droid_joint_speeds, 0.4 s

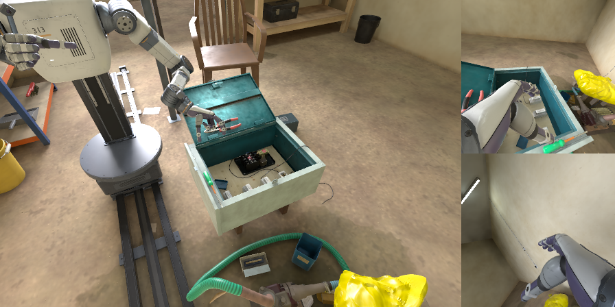R joints 132 21 -128 133 -8 -80 -154, 498 53 1001, 46 89 1, 80 -43 41, 96, tips 15 -12 123, 21 106 124, 4 106 125, -13 107 122, -28 104 102. L joints -14 36 -6 123 -18 -79 129, 466 413 566, 70 -1 -71, 0 -100 1, 90, tips 15 7 124, 24 -97 126, 6 -100 125, -10 -41 67, -21 -39 60. Torso joints 429. Base. Camera 1170 205 1200, -65 27 -71, 40 92 -2

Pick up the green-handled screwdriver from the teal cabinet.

[0.00, 0.00, 0.00, 0.00, 0.00, -0.01, 0.00, 0.00, 0.000, 0.000, 0.000, 0.000, 0.000, 0.000, 0.000, 0.000, 0.000, 0.000, 0.000, 0.000, 0.000, 0.000, 0.000, 0.15, -0.22, -0.23, -0.42, -0.17, 0.24, 0.19, 0.45, 0.000, -0.037, 0.001, 0.000, 0.034, 0.000, 0.000, 0.034, 0.000, 0.000, 0.000, 0.000, 0.000, 0.000, 0.000, 0.002, 0.000, 0.000, 0.000]
